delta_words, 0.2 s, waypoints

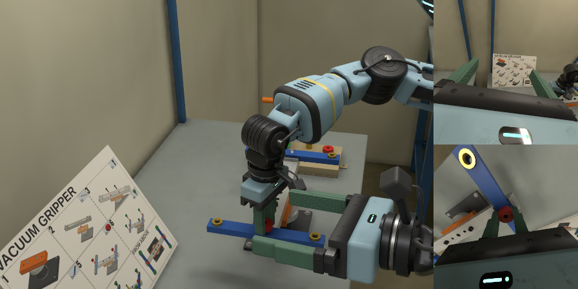R 68 670 865, -1 100 0, -59 0 -81, 29. L 61 388 505, -89 8 45, 46 9 88, 110. Base. Camera 825, -2 48 88, 100 5 0

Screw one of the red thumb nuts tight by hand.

R down 1 away 1 tipnear 1 cw 27 close 28 L away 1 B500500500
